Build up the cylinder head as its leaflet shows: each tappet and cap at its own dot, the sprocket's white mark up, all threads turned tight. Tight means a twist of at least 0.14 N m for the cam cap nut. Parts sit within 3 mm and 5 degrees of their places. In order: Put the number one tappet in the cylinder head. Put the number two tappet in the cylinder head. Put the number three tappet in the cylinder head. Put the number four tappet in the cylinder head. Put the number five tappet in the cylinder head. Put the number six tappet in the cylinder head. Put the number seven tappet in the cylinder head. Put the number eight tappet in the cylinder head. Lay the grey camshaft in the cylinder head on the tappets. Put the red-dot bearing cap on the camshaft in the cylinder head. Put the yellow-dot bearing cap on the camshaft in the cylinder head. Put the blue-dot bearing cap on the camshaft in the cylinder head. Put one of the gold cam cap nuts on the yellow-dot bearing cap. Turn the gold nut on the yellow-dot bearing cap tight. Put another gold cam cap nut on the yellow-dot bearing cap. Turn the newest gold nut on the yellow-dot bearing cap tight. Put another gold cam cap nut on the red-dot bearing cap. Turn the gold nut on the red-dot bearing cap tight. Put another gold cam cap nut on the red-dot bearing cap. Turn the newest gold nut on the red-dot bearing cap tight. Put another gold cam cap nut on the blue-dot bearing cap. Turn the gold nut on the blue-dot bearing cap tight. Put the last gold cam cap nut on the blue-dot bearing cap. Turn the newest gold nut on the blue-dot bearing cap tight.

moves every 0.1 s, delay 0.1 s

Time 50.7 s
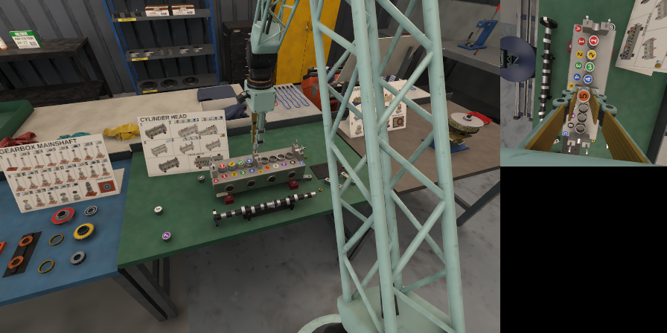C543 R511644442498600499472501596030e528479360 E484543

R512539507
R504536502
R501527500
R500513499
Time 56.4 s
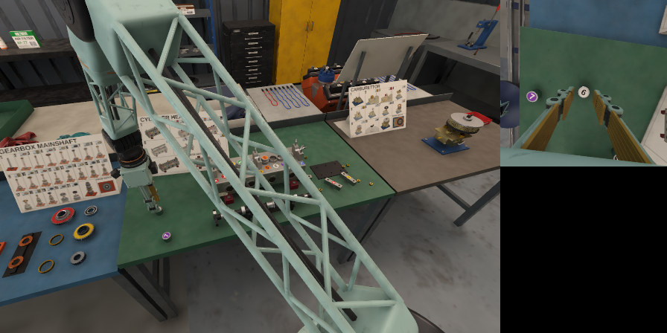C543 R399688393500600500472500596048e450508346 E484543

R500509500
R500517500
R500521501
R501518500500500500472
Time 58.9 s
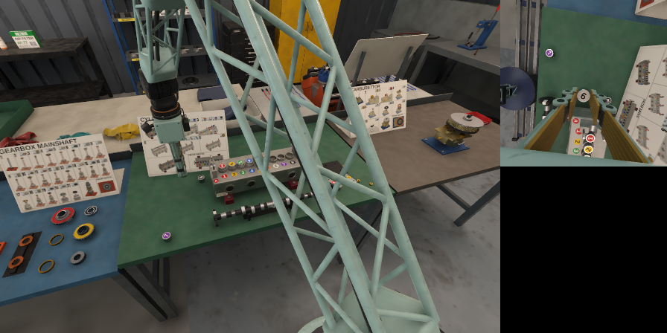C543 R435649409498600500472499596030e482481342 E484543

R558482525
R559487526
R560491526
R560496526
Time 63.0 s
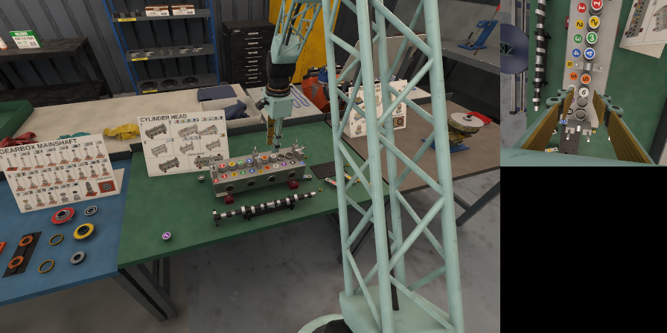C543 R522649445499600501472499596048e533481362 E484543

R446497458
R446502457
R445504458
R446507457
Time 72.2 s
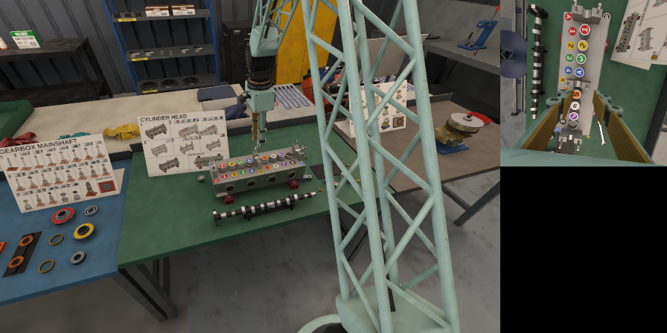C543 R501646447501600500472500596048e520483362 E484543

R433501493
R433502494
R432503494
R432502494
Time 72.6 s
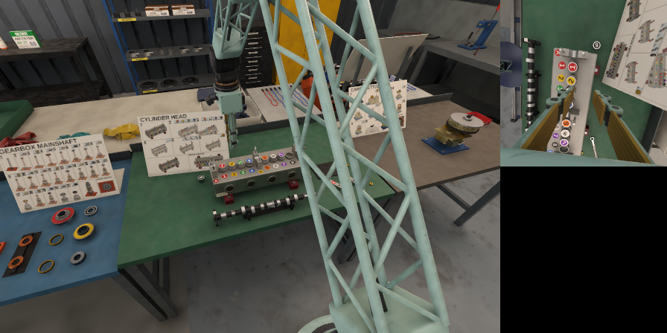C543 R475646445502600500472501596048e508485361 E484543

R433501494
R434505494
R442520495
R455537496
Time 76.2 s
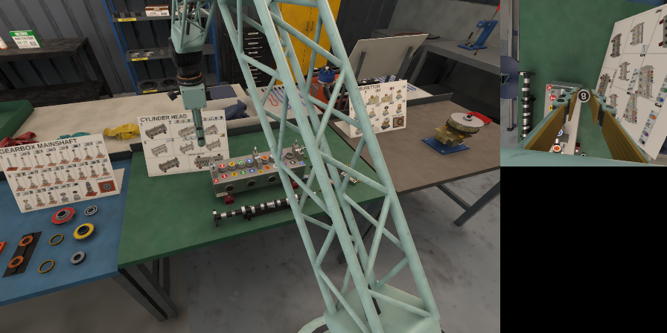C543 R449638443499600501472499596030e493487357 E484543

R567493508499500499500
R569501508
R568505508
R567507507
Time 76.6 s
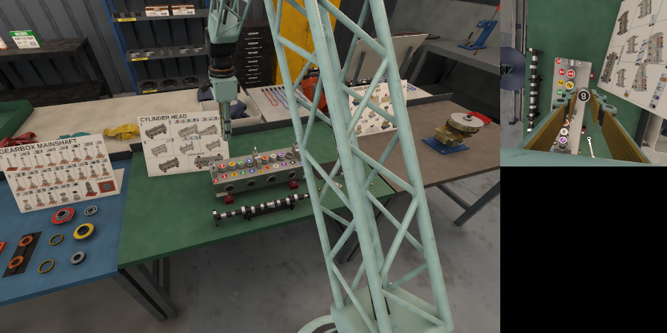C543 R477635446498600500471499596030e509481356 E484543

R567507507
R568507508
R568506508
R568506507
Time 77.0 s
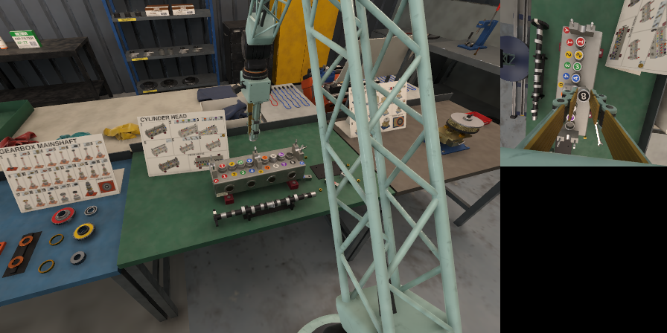C543 R506637449498600500471500596030e524479359 E484543

R568506507
R567507507
R560514507
R550523506
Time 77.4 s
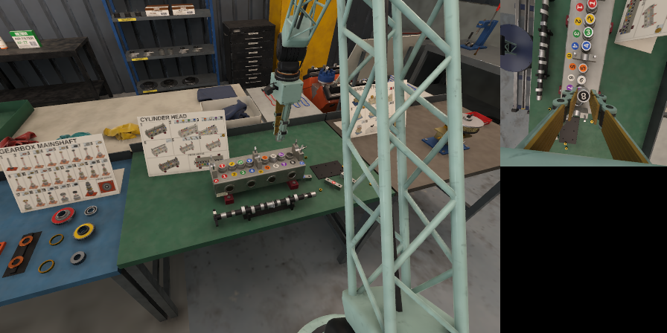C543 R537641453498600500471500596030e542481363 E484543

R532535504
R515541502
R504537501
R500526500
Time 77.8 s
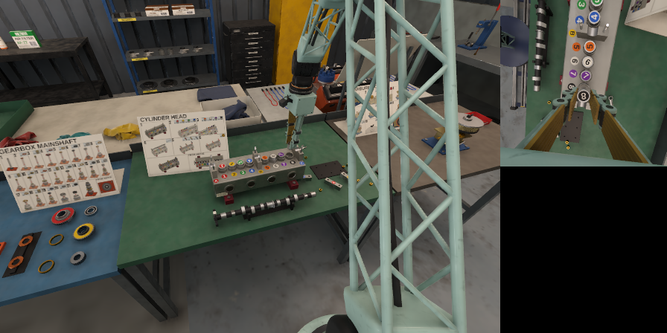C543 R546655453499600499472501596030e547487369 E484543

R499513499
hold
R500500500
hold
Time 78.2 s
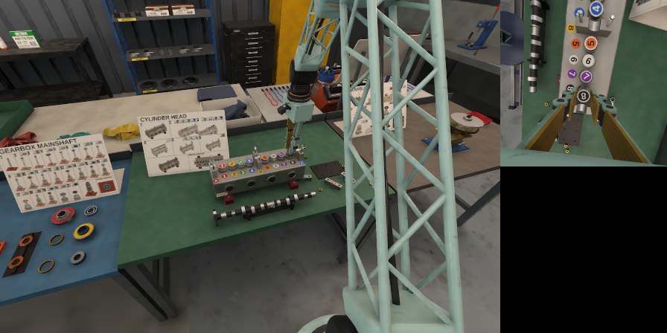C543 R546660453500600500471500596030e546490372 E484543

R500501501
R500504500
R500509500
R500511500
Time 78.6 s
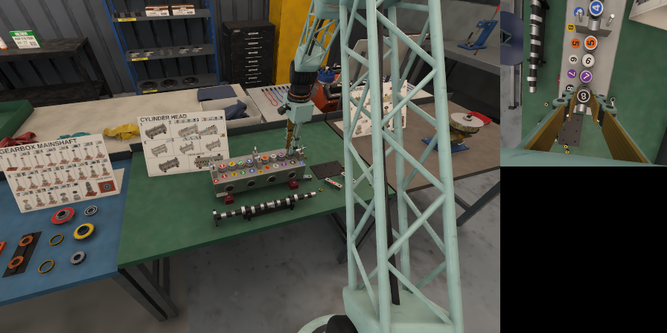C543 R546661454500600500472500596030e546490373 E484543

R500510500
R500509500
R500509500
hold
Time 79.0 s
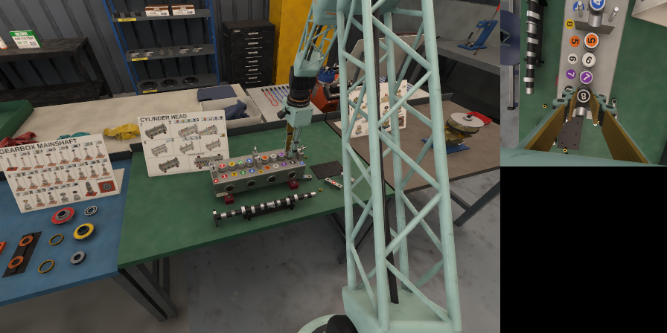C543 R546666454500600500472500596030e546493376 E484543

R500501500
hold
hold
R500500500500500500518
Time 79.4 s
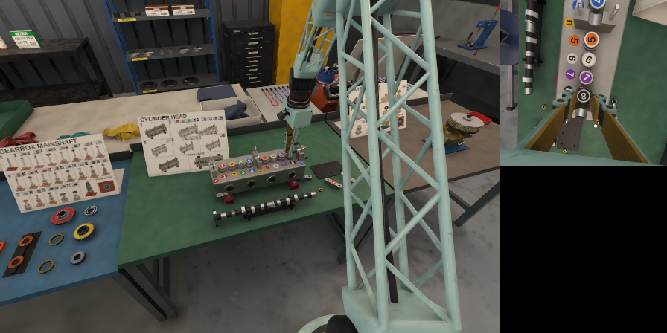C543 R546667454500600500472500596030e546494376 E484543

hold
hold
hold
hold
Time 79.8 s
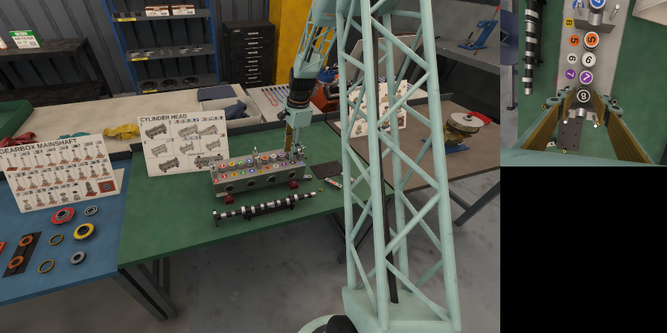C543 R546667454500600500472500596048e546494376 E484543

hold
R500495500
R500487500
R499473499
R498459498
R493457487
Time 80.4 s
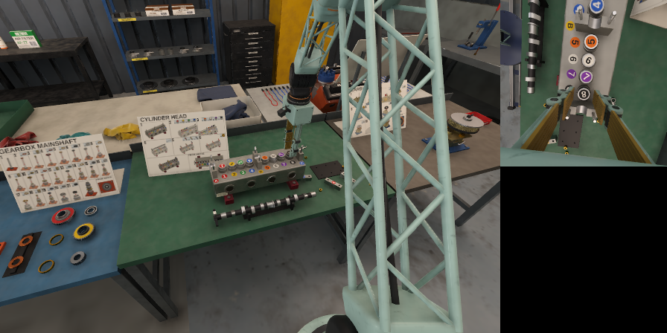C543 R546661453500600500472500596048e546490372 E484543

R484465471
R475481458
R470496450
R469510449
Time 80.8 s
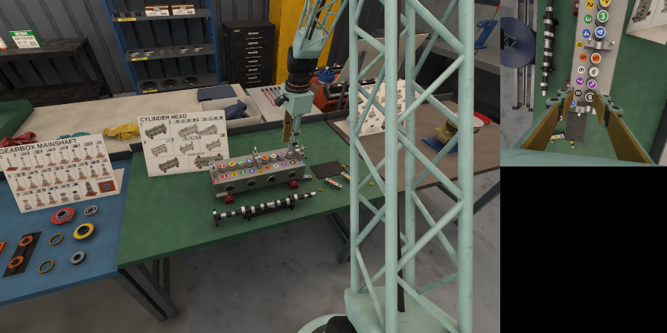C543 R538646440500600502472498596048e541475356 E484543

R471519450
R473525452
R473532454
R474536457
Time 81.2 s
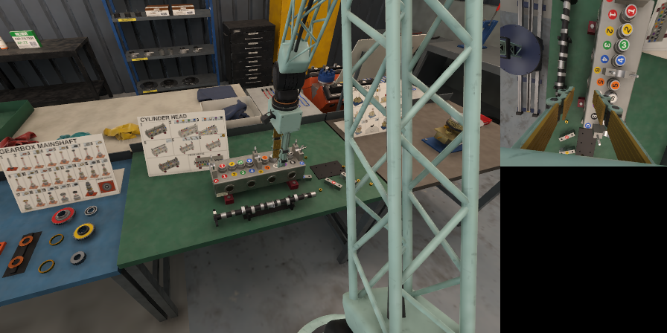C543 R526655419501600502472499596048e533473352 E484543

R477539460
R479539463498500501500
R480536466
R484530472
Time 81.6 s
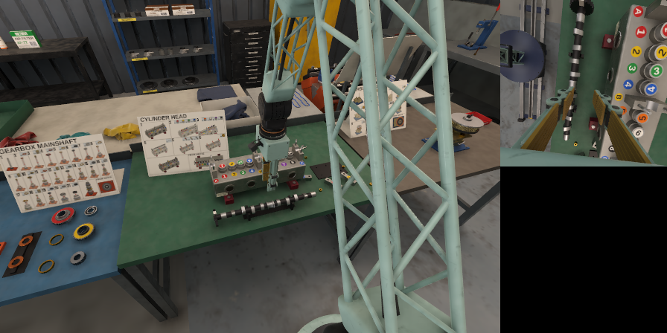C543 R517670404501600501472500596048e526477356 E484543

R489521480
R494511489
R498504495
hold
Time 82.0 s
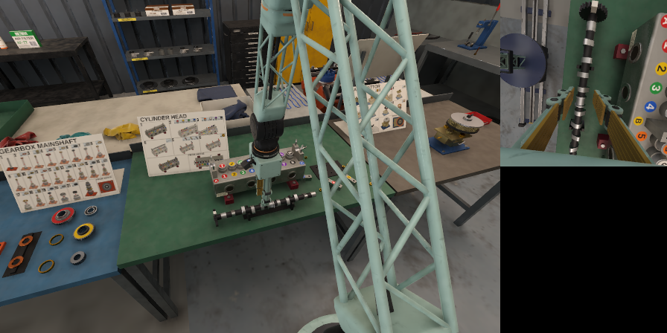C543 R512679395500600500472500596048e520482361 E484543

hold
hold
R499505500
R499511500
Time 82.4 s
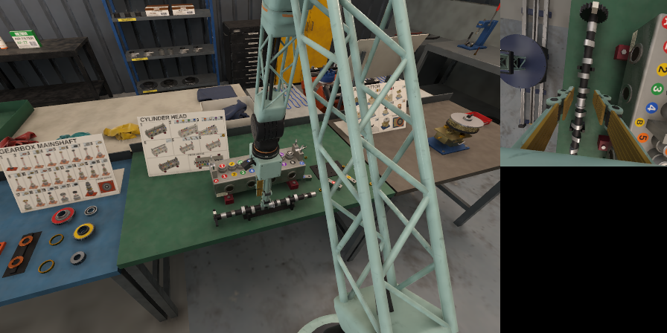C543 R512679395500600500472500596048e520482361 E484543

R500516500
R500517500
R500516500
R500516500500500500500
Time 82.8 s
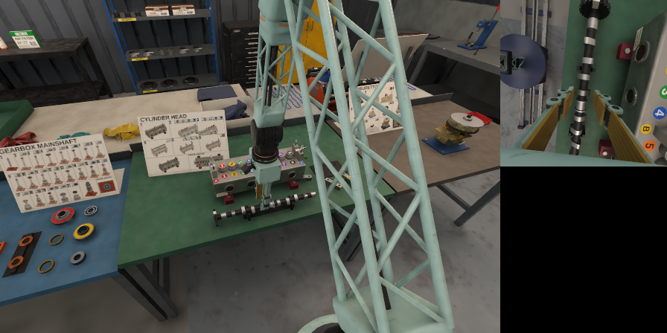C543 R511686395500600499472501596048e519488367 E484543

R500514500
R500512500500500500472
R500507500
hold
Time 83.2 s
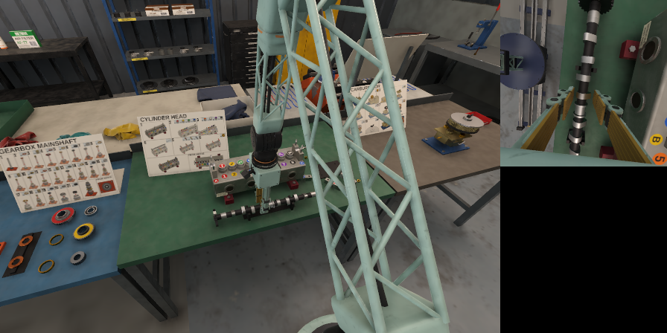C543 R511692395500600499472501596048e518492371 E484543

hold
hold
hold
R500498500
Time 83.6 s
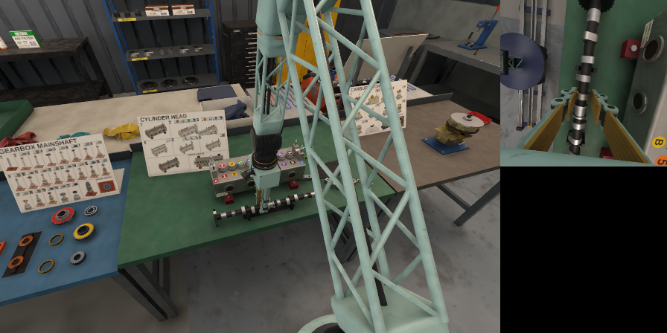C543 R511692395500600499472501596035e518492371 E484543

R500492500
R500483500
R500469500
R500457500
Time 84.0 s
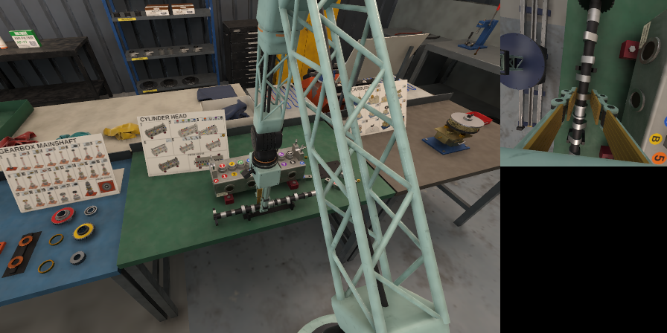C543 R512687394500600499472501596035e519488367 E484543

R500444500
R500440500
R500442500
R500446501
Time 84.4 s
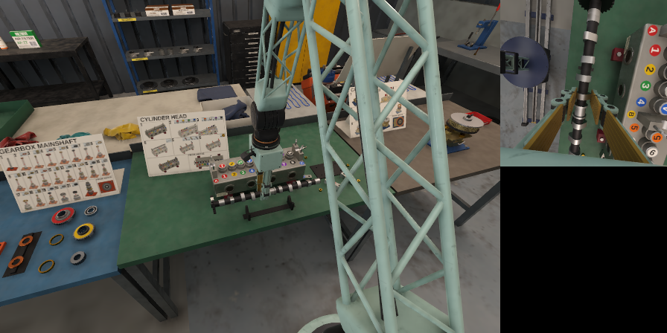C543 R511665395500600499472501596035e523472349 E484543

R499445503
R498447508
R494458522
R489472536
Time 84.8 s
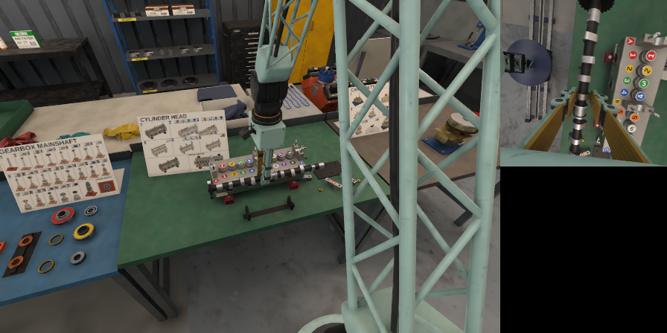C543 R510645399500600499472501596035e526463336 E484543

R486485546
R485493550
R485496551
R486496550
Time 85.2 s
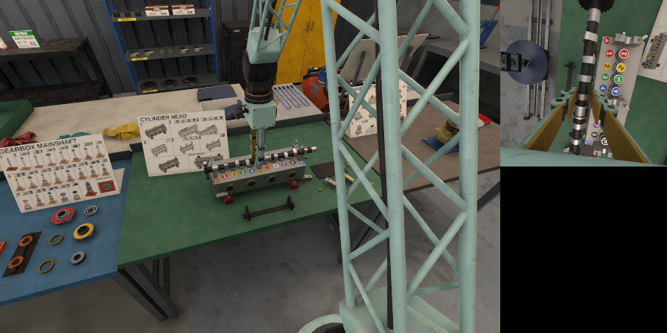C543 R504643419500600497472503596035e523470345 E484543

R486495548
R487496544503500500500
R490503534
R493511523
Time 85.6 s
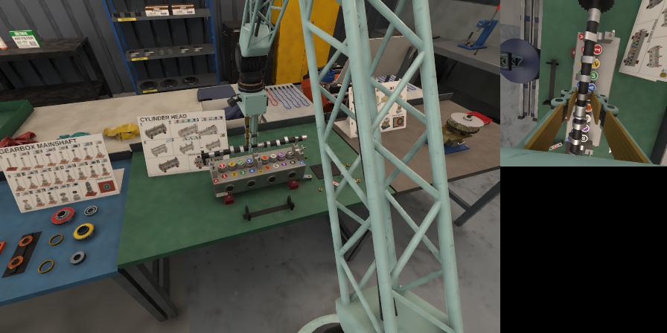C543 R499644437501600497472503596035e520478356 E484543

R497517511
R500518504502500501500
R501515499
R501510499
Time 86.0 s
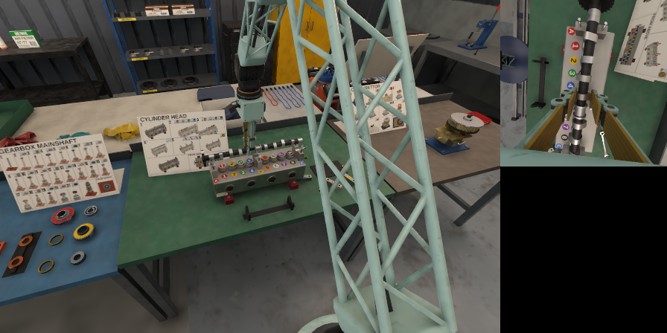C543 R498654440500600500471500596035e519483362 E484543

R500503499
hold
hold
hold
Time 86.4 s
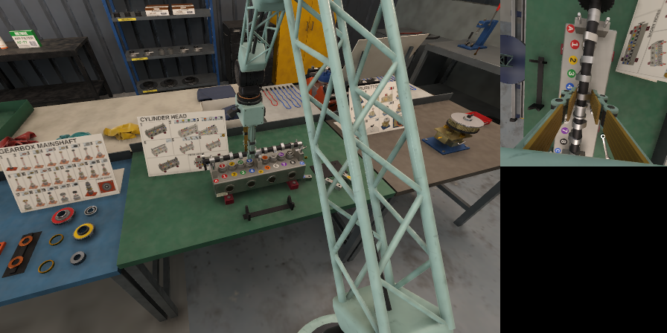C543 R498656440500600500472500596035e518484363 E484543

hold
hold
R500498500
R500502500
R500504500
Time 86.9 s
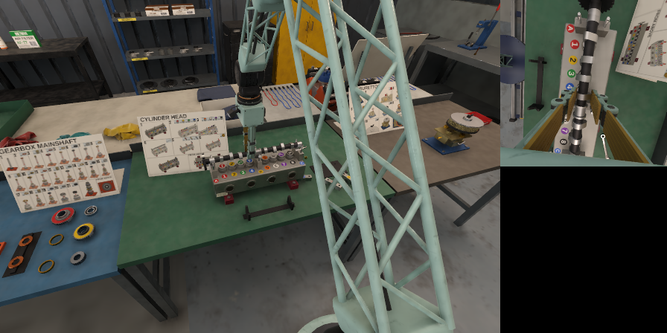C543 R498658440500600500472500596035e518485364 E484543

R501503500
R501502500
R500502499
R500501499
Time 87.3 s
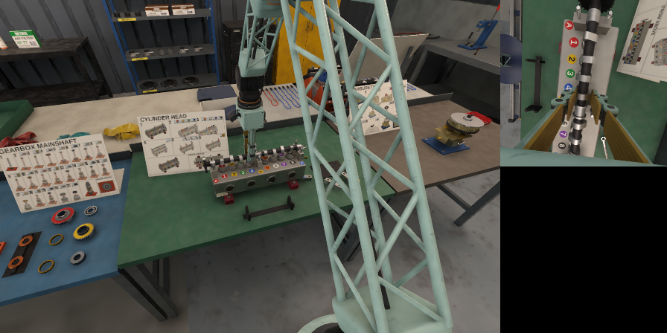C543 R498661440500600500472500596035e518487365 E484543

R500500499
R500500500
R500499500
hold
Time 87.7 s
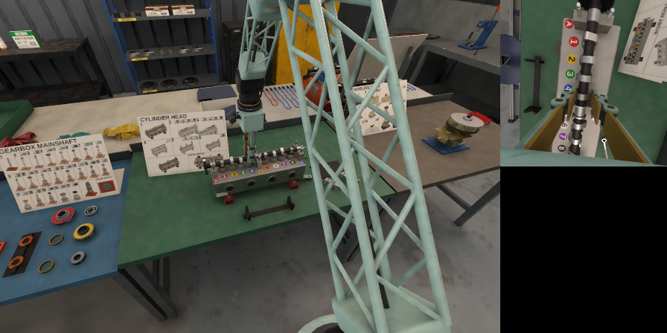C543 R498663440500600500472500596035e517488367 E484543

hold
R500494500
hold
hold
hold
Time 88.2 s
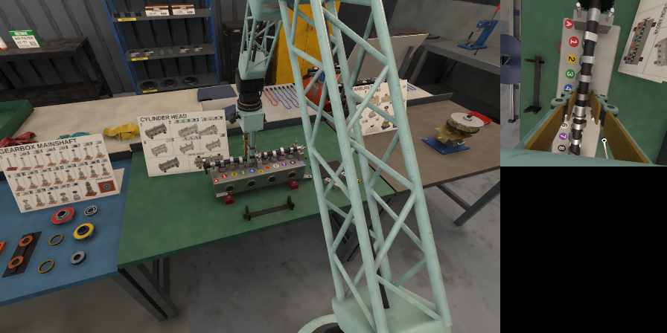C543 R498663440500600500472500596035e517488367 E484543

R500500500500500500513
hold
hold
hold
